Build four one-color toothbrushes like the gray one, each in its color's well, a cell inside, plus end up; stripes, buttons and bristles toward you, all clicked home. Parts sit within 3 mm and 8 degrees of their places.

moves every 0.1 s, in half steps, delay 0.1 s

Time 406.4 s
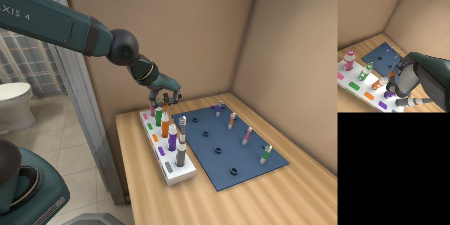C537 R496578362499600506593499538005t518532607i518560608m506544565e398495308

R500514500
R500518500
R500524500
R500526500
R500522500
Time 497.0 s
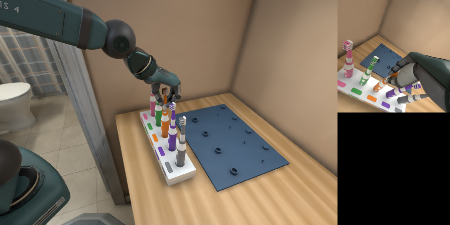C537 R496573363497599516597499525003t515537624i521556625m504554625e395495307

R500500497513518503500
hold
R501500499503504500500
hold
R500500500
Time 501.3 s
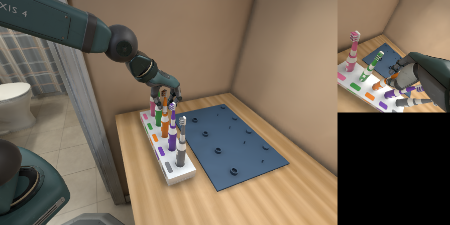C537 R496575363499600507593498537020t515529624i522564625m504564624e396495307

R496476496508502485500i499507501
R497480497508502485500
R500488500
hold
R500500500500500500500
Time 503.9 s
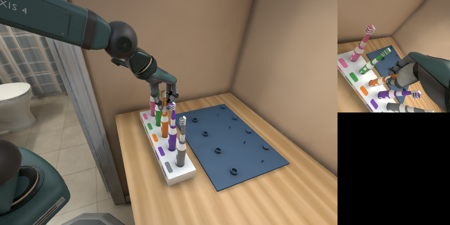C537 R495575363505600492582500557005t515535625i521555626m504555626e397495308

Ri500493498
hold
hold
R501498499506510502500
R501498499512520508500t501510497m500497498
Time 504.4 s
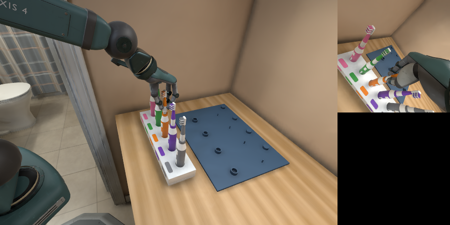C537 R495575363504600494584500555004t515536624i522555626m504555626e397495308

R503498497515524508500t501511497i499492497
R503500497515524508500t502511497
R501500496515524508500
R500500497513522506500
R500504497509512502500t502512496
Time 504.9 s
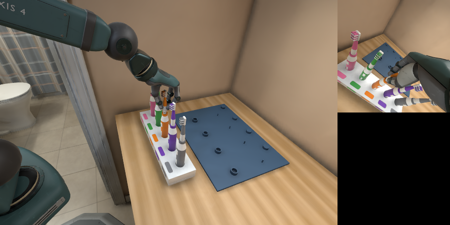C537 R496575363497600506593500537003t514536624i522555626m504555625e397495307

R501510499504506501500
R501508499507510501500
R500506497510516504500t503512496i498491496
R500502497507512504500
R501498499t502509497i499493497
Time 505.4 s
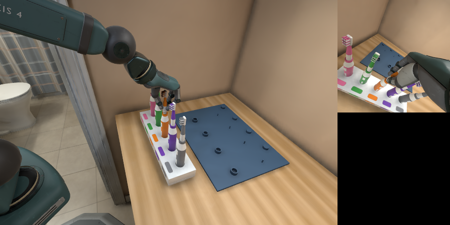C537 R496576362496599515597500526003t514537624i521555626m504555625e396495307

Rt501503499i500497499m500499499
Rt500499500i501501500m500501500
Rt500497500i501503500m500503500
Rt500496500i501505500m500505500
Rt501495500i500507500m500506501
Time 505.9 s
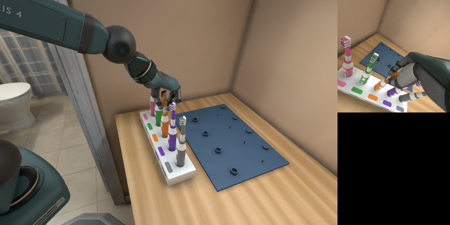C537 R496576362496599514597500525009t514534624i522558626m503558625e396495307

Rt501498500i499505500
Ri499502500
R500498500501500499500t500496500i499504500m501505500
R497492500500494492500t500491500i500508500m501509500
R496486499498488485500
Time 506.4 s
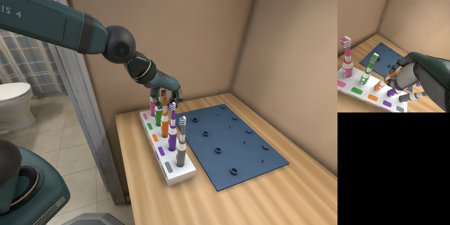C537 R496575362498599514596498527023t515528624i521566626m504566626e395495306

R496482499498486482500
R497482500496488483500
R499490501498492490500
hold
R500500500
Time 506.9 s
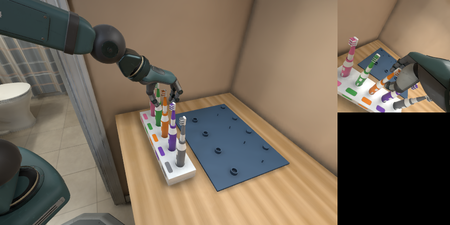C537 R495572362508599513593488535033t515523624i521571626m504571626e391496304

hold
R500500500499498499500t500505500i500493500m500494500
R502506504490490502500
R502512507479480505500t500505500m500494500
R500516508475474507500t500504500
R500514508478476507500t501503499i500496499m500498499
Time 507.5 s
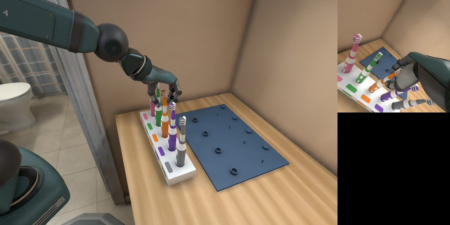C537 R495573363506600503589493546022t515528624i521564626m504565626e395495306

R500510506485484505500t500502500i500499500
hold
R500500500500500500500
hold
Rt500504500i500494500m500496501
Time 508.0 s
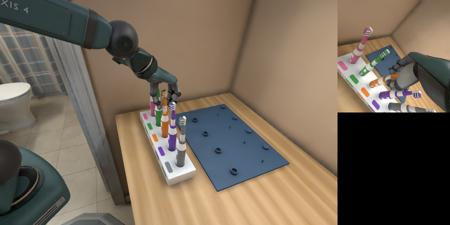C537 R495575363503600495584500554018t515530624i521563626m504563625e397495308

hold
Rt500505500i500493499m500495500
Rt500504500i500493499m500494499
Rt500504500i500494500m500494500
Rt500499500i499500500
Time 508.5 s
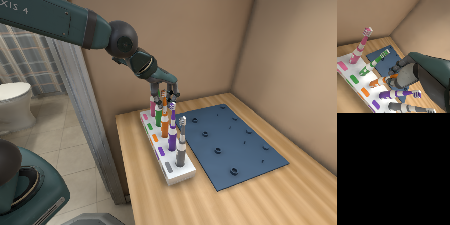C537 R495575363503600495584500554008t515534625i522556626m504558625e397495308

Rt500504499i499498499m500500499
R500500500t501510497i499496497m500500498
Rt501511497i500495498
Ri500495498m500498499
Rm500496499
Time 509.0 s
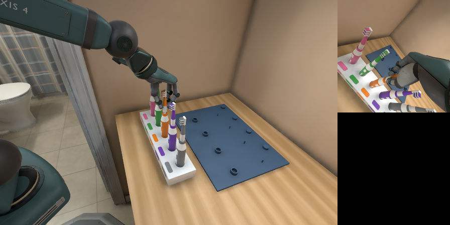C537 R495575363503600495584500554005t515536624i521555625m504557625e397495308

Rt500507498
Ri499495498
hold
hold
R500498500501504501500t500508497m500496498
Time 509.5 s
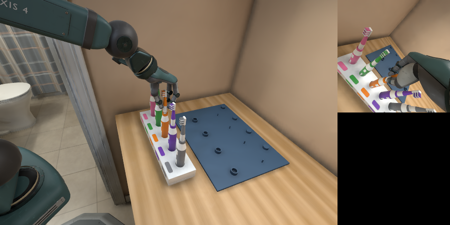C537 R495575363503600495584500554004t515536624i521554625m504557625e397495308

R501498499504508504500t500509497i500495498
hold
Rt500507498i500496499
Rt500502500i500499500m500499500
R500500500501500499500t500499500i499502500m500501500
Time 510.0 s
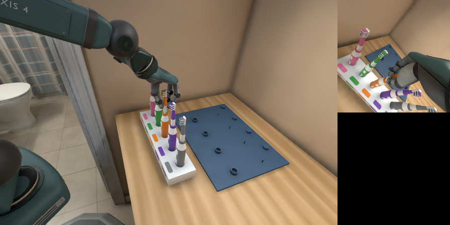C537 R495575363501600497586501551004t515536624i521553625m504556625e397495308

Rt500497500i499504500m500503500
Rt500496500i500504500m500504500
Ri500503500
Rt500499500i500504500m500503500
hold
